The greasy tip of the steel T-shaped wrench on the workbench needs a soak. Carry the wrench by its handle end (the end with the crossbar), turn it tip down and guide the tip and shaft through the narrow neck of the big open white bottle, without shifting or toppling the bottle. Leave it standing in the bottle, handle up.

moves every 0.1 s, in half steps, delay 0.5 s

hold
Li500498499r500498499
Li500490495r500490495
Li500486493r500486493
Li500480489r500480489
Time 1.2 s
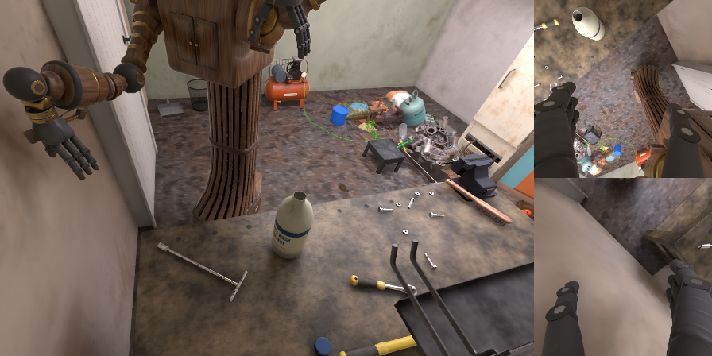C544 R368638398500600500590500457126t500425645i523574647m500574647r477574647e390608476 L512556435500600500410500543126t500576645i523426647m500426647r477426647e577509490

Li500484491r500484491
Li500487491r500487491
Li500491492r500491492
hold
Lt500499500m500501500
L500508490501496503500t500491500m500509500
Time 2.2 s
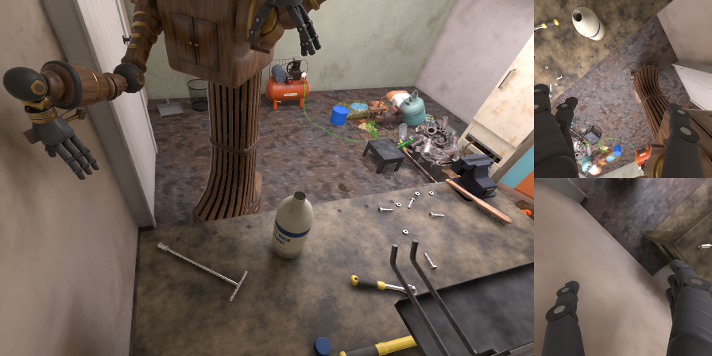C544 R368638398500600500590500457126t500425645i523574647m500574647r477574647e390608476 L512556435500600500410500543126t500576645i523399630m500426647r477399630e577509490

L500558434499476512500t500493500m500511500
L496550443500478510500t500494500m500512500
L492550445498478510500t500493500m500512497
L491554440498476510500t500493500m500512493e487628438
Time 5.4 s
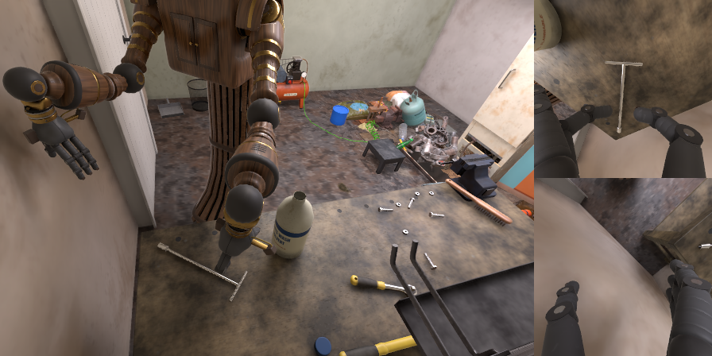C544 R368638398500600500590500457126t500425645i523574647m500574647r477574647e390608476 L491659339488599506458500409027t500523629i523397629m500479630r477397629e507602421

R502516501e500516500 L500516500e500516500
R500532500e500534500 L500530500e502536501
R500544500e500544500 L502544501e502548501
R500552500e501546503 L500552500e500544500
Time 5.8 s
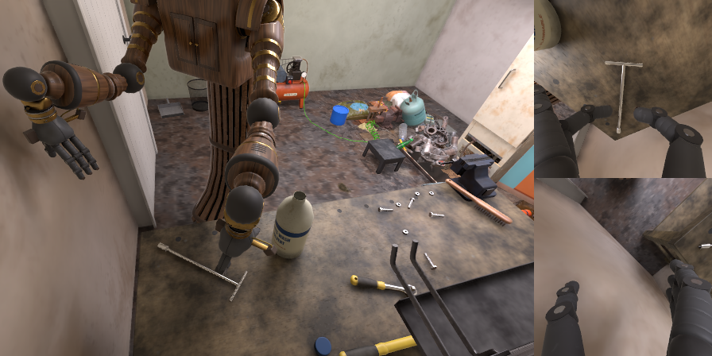C544 R368638398500600500590500457126t500425645i523574647m500574647r477574647e390608476 L491659339488599506458500409027t500523629i523397629m500479630r477397629e507602421

R500550500e501544503 L500550500e497540501
R499540502e500540500 L499540502e500540500
R499536502e500540500 L499536502e500540500
R502536501e500540500 L502538501e500542500
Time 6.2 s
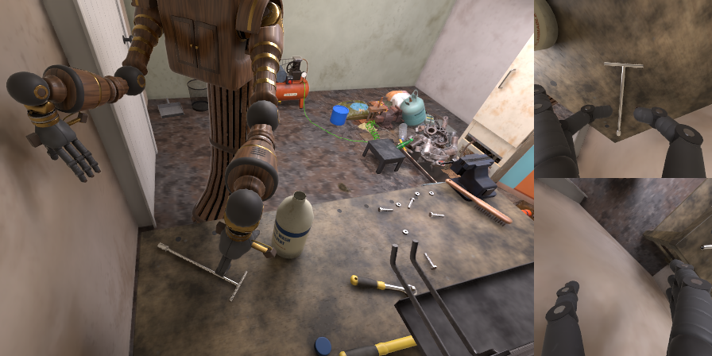C544 R368645399500600500590500457126t500425645i523574647m500574647r477574647e390615476 L491665339488599506458500409027t500523629i523397629m500479630r477397629e507608421

R500540500e500542500 L500540500e500542500
R500536500e500540500 L500536500e500542500
R500526500e499536497 L500526500e502540501
R500512500 L502512501
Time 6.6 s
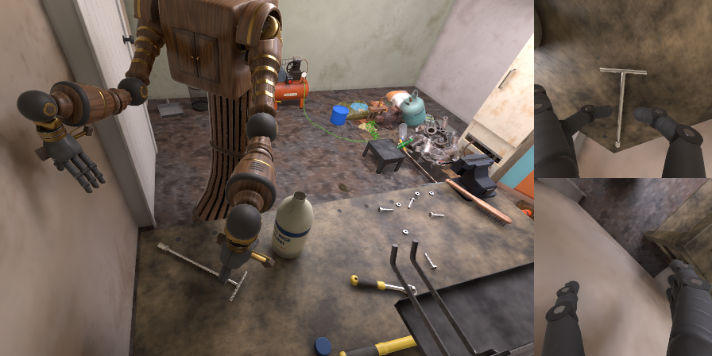C544 R368654398500600500590500457126t500425645i523574647m500574647r477574647e390624477 L491674339488599506458500409027t500523629i523397629m500479630r477397629e507617421

hold
R501498503
hold
hold
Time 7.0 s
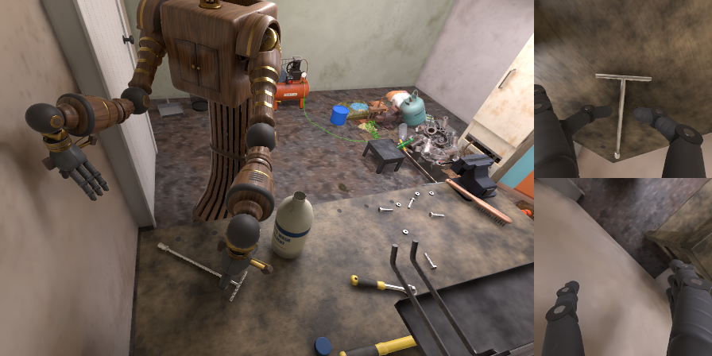C544 R368662398500600500590500457126t500425645i523574647m500574647r477574647e390633476 L491683339488599506458500409027t500523629i523397629m500479630r477397629e507626421

L496516502t500499500m500503500
L494534505t500497500m500504500
L495544507m500504500
L498542503t500496500
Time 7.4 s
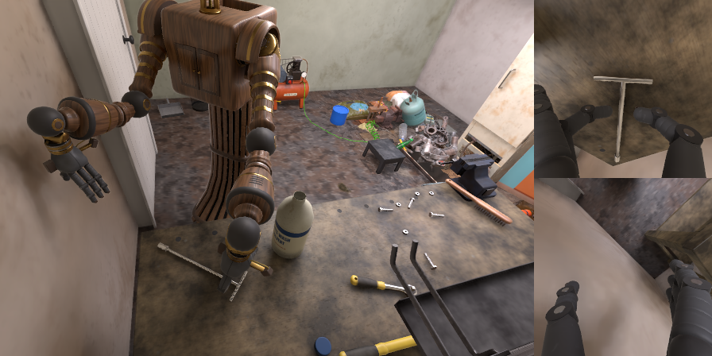C544 R368663399500600500590500457126t500425645i523574647m500574647r477574647e390633476 L492683339488599506458500409027t500523629i523397629m500479630r477397629e507626421

L499536502t500497498i500501501m500506497r500501501
L499528502t500498500i500501500m500501500r500501500
L500518500t500498499i500501501m500506498r500501501
L502512501t500493497i500503503m500511495r500503503
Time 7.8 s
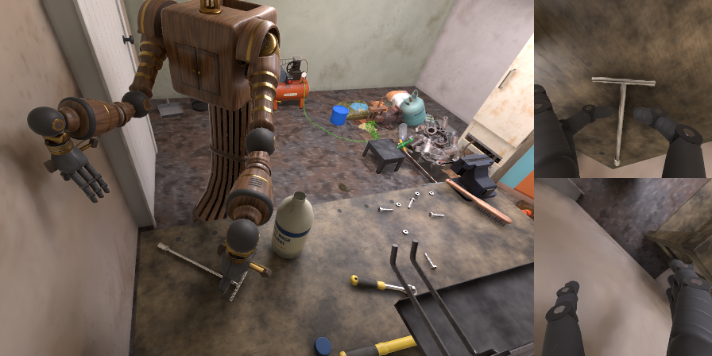C544 R368663398500600500590500457126t500425645i523574647m500574647r477574647e390633476 L491688340488599506458500409023t500522629i523397629m500481630r477397629e506628422

Lt500500501i500498499m500498501r500497497
Li500498498r500497498
L500504500
hold
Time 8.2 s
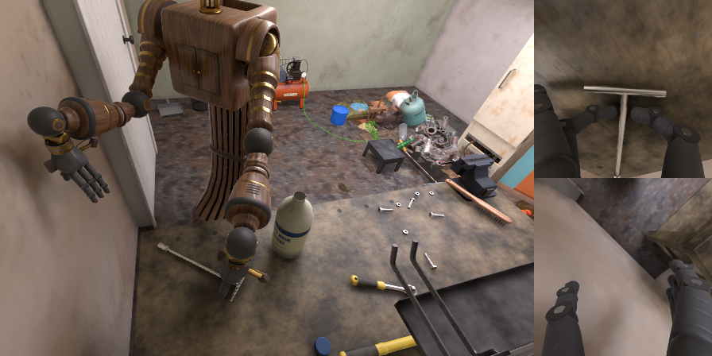C544 R368663398500600500590500457126t500425645i523574647m500574647r477574647e390633476 L490696340488599506458500409016t500519628i523399630m500485629r477400631e505627421

hold
Lt500496501i500500499m500504501
Lt500495500
Lm500505500
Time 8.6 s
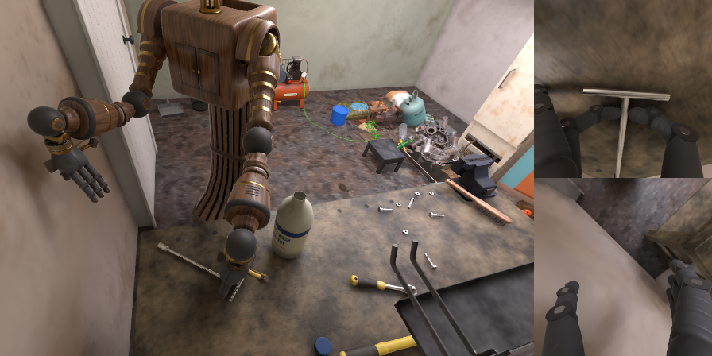C544 R368663399500600500590500457126t500425645i523574647m500574647r477574647e390633476 L490697340488599506458501409014t500517628i523398629m500486630r477398629e504626421

Lt500496500i500499499m500505500
Lt500497500m500505500
Lt500499500m500502500
Lt500496496i500501500m500510494r500501500
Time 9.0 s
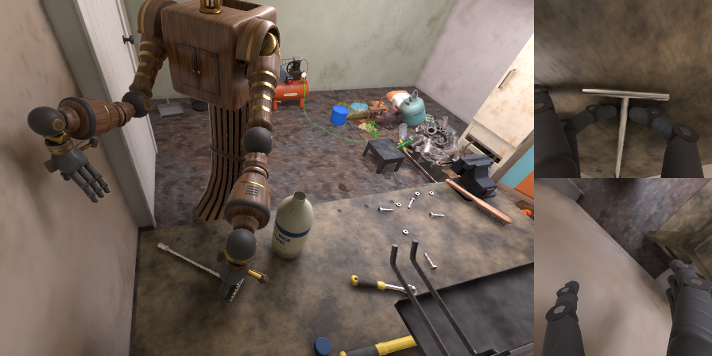C544 R368663399500600500590500457126t500425645i523574647m500574647r477574647e390633476 L490696340488599506458501409011t500515629i523398630m500487631r477398630e504626421

Lt500489492i500503503m500519486r500503503
Lt500484488i500506505m500525479r500506505
Li500509507m500523481r500507505
Lt500484489i500508507m500525481r500507505
Lt500484490i500506505r500507505
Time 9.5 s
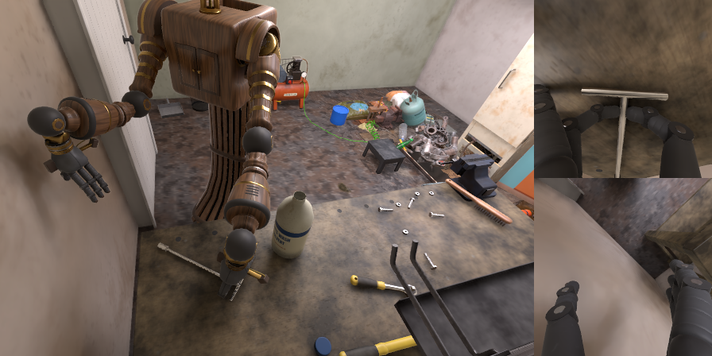C544 R368663399500600500590500457126t500425645i523574647m500574647r477574647e390633476 L490697340488599506458501409004t500512628i523399630m500491630r477400631e504626421

Li500506505r500507504
L499502497i500506505r500507504
L498494496
L498482496496500502500i500507506r500507504
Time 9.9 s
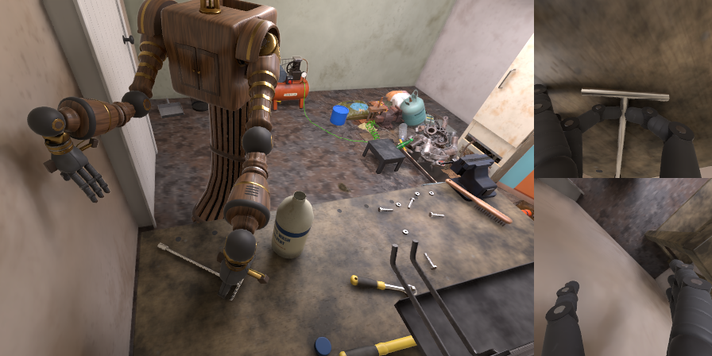C544 R368663399500600500590500457126t500425645i523574647m500574647r477574647e390633476 L491697341489599507458502409002t500511627i523399631m500491629r477406636e504626421

L497468493494502501500i500508506r500507504
L497454491494504501500t500487491i500508506m500522484r500507504
L495434489492506502500t500491494i500507505m500517489r500507504
L496420488490508500500t500492495i500506504m500515491r500507503
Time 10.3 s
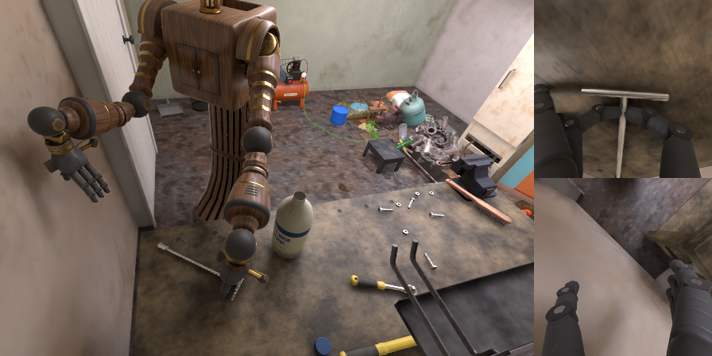C544 R368663398500600500590500457126t500425645i523574647m500574647r477574647e390633476 L490695340488599507458501409002t500511628i523402633m500491630r477411639e504626421

L504408488487512498500t500490493i500502501m500518488r500507503
L510398490483516496500t500488492m500520485r500504502
L518396495482518495500t500486490i500499499m500523482r500501501
L526396498479518492500t500484488i500502501m500525479
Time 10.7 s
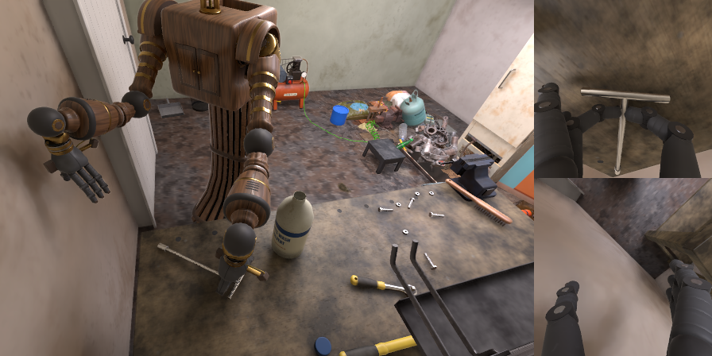C544 R368663398500600500590500457126t500425645i523574647m500574647r477574647e390633476 L490687338489599503455497410002t500511628i523410639m500491630r477417643e506628422

L532398503478520490500i500503502m500526478
L538402509476520488500i500504502
L541406514476520486500
L543412518475518483500
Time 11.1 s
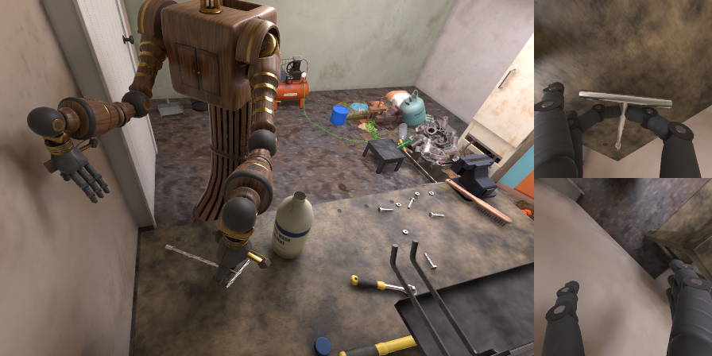C544 R368663398500600500590500457126t500425645i523574647m500574647r477574647e390633476 L492666336492599492446488417003t500512629i523413641m500491631r477423645e509629423

L542416520475516483500i500502501
L541420521474516482500
L540422523474514482500i500503501
L538424522474512482500
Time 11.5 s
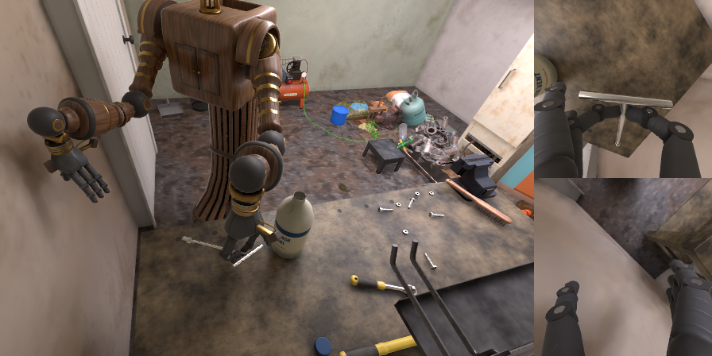C544 R368663398500600500590500457126t500425645i523574647m500574647r477574647e390633476 L501642337500596472431480431003t500512629i523417643m500491631r477423646e517631425

L538426522472510481500
L537426523471508482500i500503501
L534424524471506482500
L533424526471506482500
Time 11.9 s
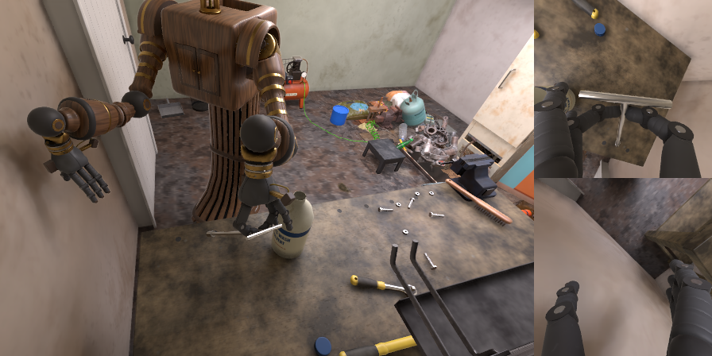C544 R368663398500600500590500457126t500425645i523574647m500574647r477574647e390633476 L510624341509587452420477444003t500512629i523419644m500491631r477423646e528632428

L533424526468504483500
L533420526467502484500
L534418528469498486500
L535418530469496486500
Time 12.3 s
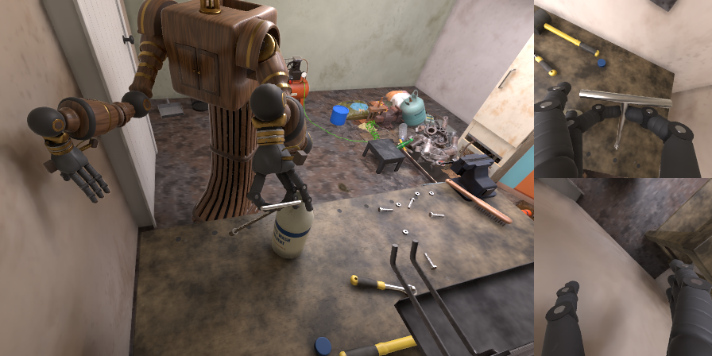C544 R368663398500600500590500457126t500425645i523574647m500574647r477574647e390633476 L517610345516574435415477453003t500512629i523422645m500491631r477423646e540630431

L534420531468496487500
L533424533469496488500
L527442528480496491500
L517462521489496495500
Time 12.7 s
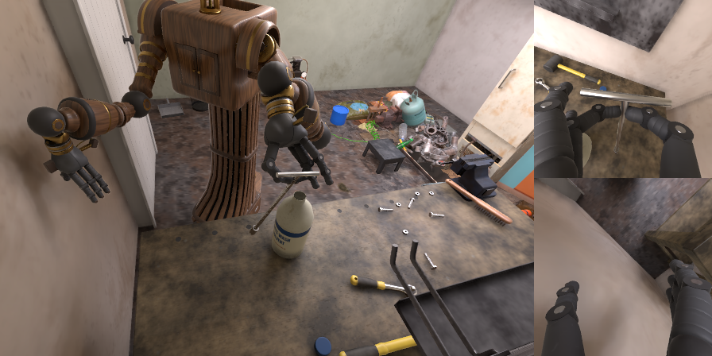C544 R368663398500600500590500457126t500425645i523574647m500574647r477574647e390633476 L525593350524554419411478460003t500512629i523423645m500491631r477423646e556623437

L510476514493496495500
L508480510493496495500
L509480511493496495500
L511478515493496495500
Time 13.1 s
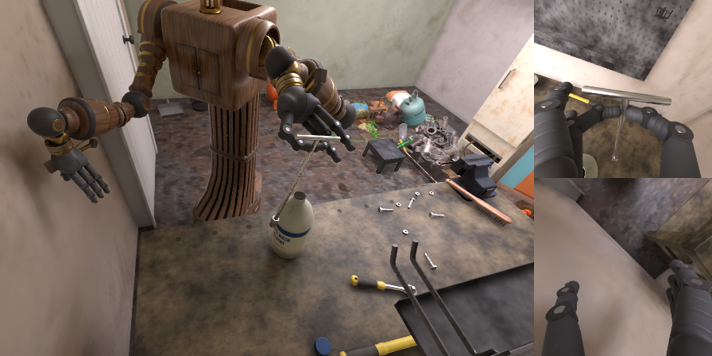C544 R368663399500600500590500457126t500425645i523574647m500574647r477574647e390633476 L532577357530533411410478461003t500512629i523423645m500491631r477423646e574606447

L512478518492496497500e530404541
L507476517493496495500e531376551
L508468527492492490500e515406535
L511460537490486486500e504412529
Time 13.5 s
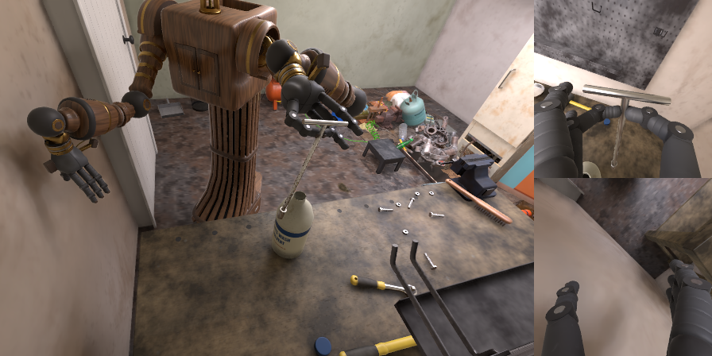C544 R368663398500600500590500457126t500425645i523574647m500574647r477574647e390633476 L535571359535526410411479460003t500512628i523423645m500491631r477423646e578598451

L510466534493484483500e493382534
L503478527497484483500
L496486524497486486500
L494488523497484486500
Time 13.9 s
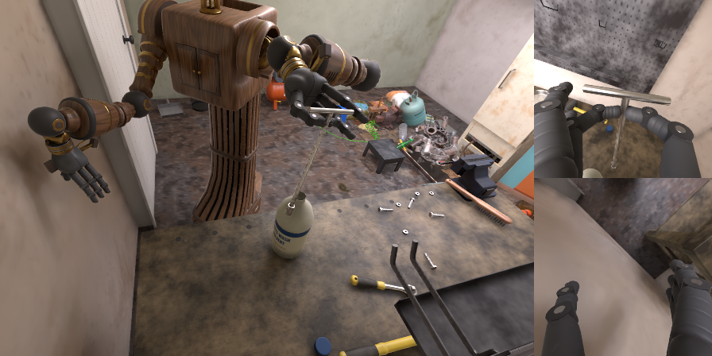C544 R368663399500600500590500457126t500425645i523574647m500574647r477574647e390633476 L537566364541518411412482456003t500511628i523423645m500491631r477423646e584577459

L492492521499482484500
L492498519501484484500
L493500517501486488500
L496500512500490493500
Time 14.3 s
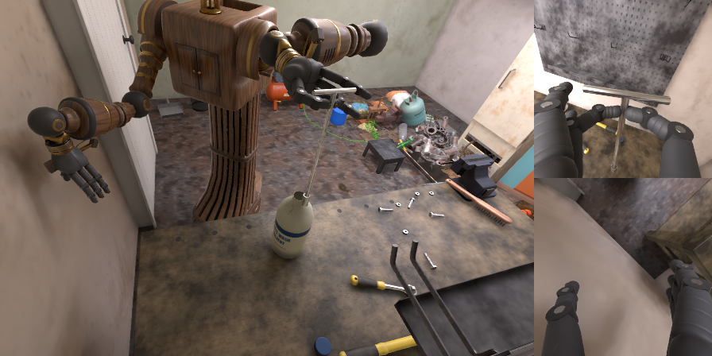C544 R368663398500600500590500457126t500425645i523574647m500574647r477574647e390633476 L538561369551510415415490448003t500511628i523423645m500491631r477423646e579551466

R502498501
hold
L502498501500500500500
hold
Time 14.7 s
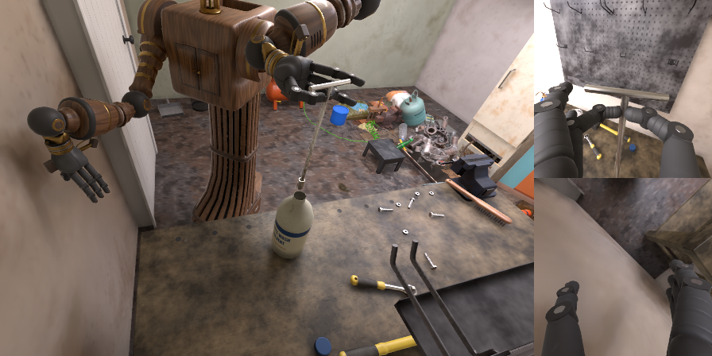C544 R368663398500600500590500457126t500425645i523574647m500574647r477574647e390633476 L536561374562503422422498438002t500511628i523423645m500492630r477423646e566530467

L497500501
L498508499
L499516497
L499524497
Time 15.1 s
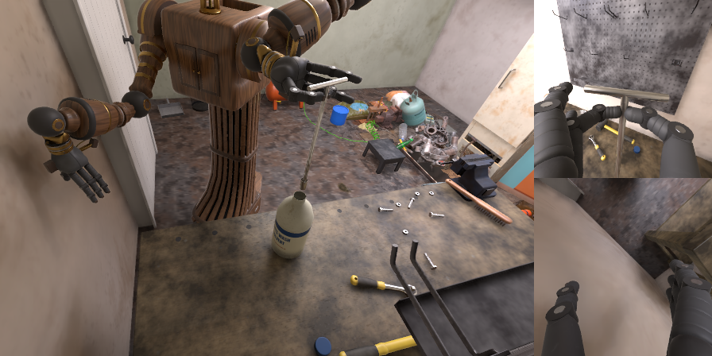C544 R368663398500600500590500457126t500425645i523574647m500574647r477574647e390633476 L536561374564502423423500436002t500511628i523423645m500492630r477423646e563528467

L501526498
L500526500
L499524502
L499524502
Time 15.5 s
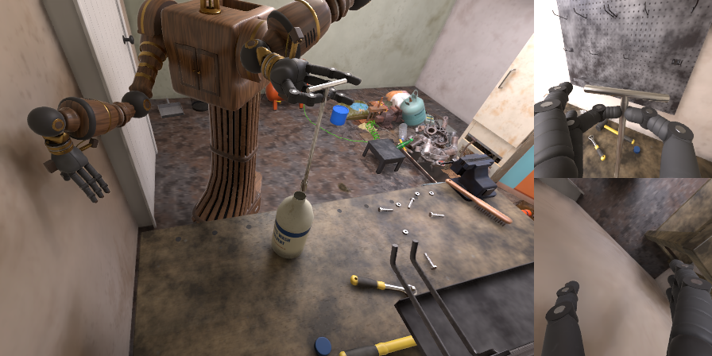C544 R368663398500600500590500457126t500425645i523574647m500574647r477574647e390633476 L536563374564502423423500436002t500511628i523423645m500492630r477423646e563528466

L501530503
L501538503
L500550500
L500564500
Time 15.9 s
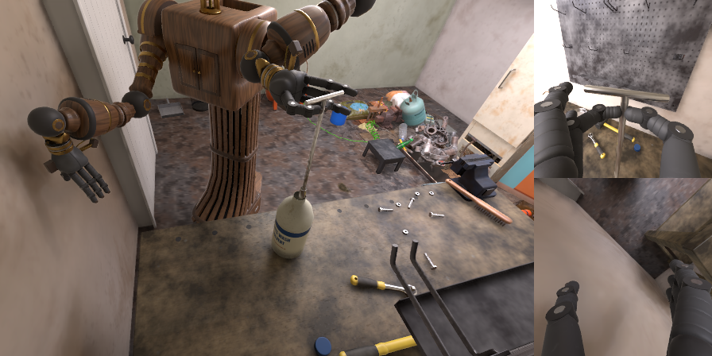C544 R368663398500600500590500457126t500425645i523574647m500574647r477574647e390633476 L536569373564502423423500436002t500511628i523423645m500492630r477423646e563531462

L499578502
L501590503
L499598502
L499600502
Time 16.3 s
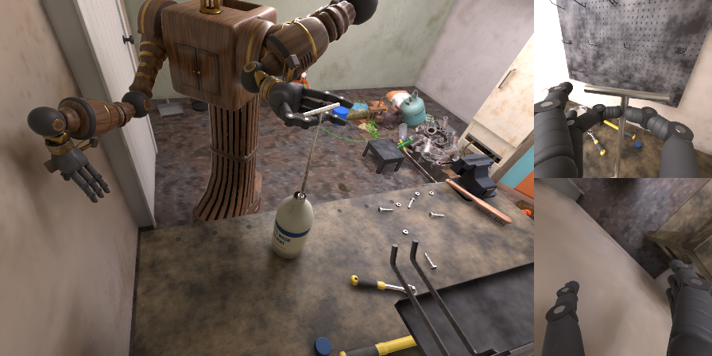C544 R368663398500600500590500457126t500425645i523574647m500574647r477574647e390633476 L536578373564502423423500436002t500511628i523423645m500492630r477423646e564536457

L499598502
L499594502
L499586502
L501572503
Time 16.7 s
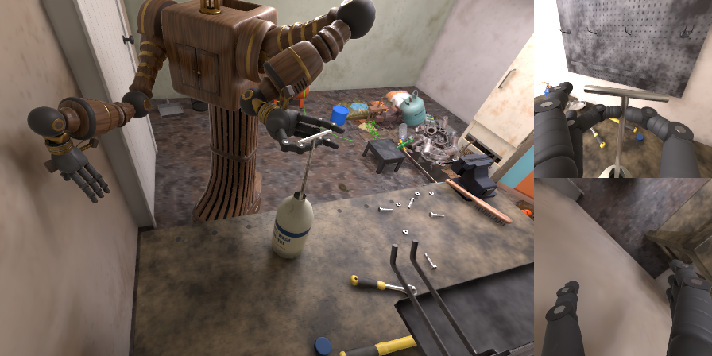C544 R368663398500600500590500457126t500425645i523574647m500574647r477574647e390633476 L536600374564502423423500436002t500511628i523423645m500492630r477423646e559542446

L501556503
L501540503
L499528502
L499518502
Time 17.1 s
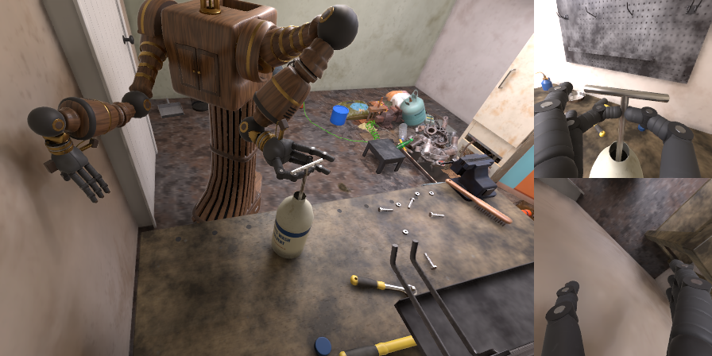C544 R368663398500600500590500457126t500425645i523574647m500574647r477574647e390633476 L536620374564502423423500436002t500511628i523423645m500492630r477423646e544546432

L499510502
Lt500485490
hold
hold
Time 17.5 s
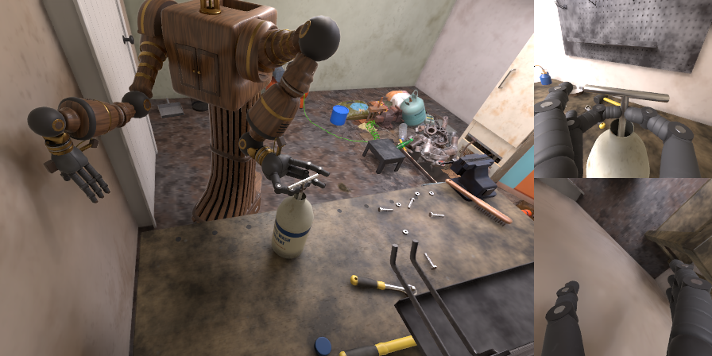C544 R368663398500600500590500457126t500425645i523574647m500574647r477574647e390633476 L536629374564502423423500436002t500511628i523423645m500492630r477423646e535550426

hold
L500502500t500490494m500518487
Lt500498499m500505498
Lt500501500m500499500
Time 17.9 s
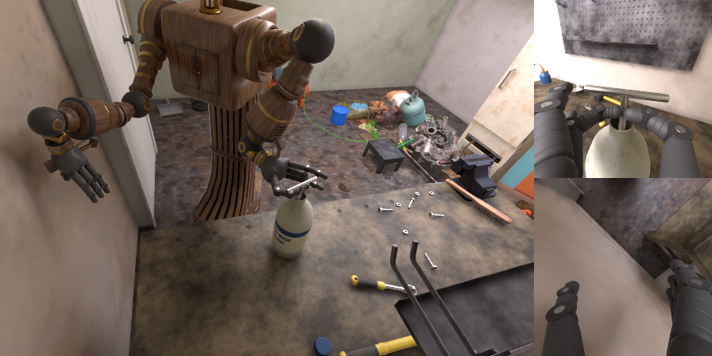C544 R368663399500600500590500457126t500425645i523574647m500574647r477574647e390633476 L536630374564502423423500436002t500511628i523423645m500492630r477423646e534550425

Lt500502500m500498500
Lt500503499m500497499
Lt500506500i500497499m500495499r500497499
Lt500515500i500487493m500485500r500486493
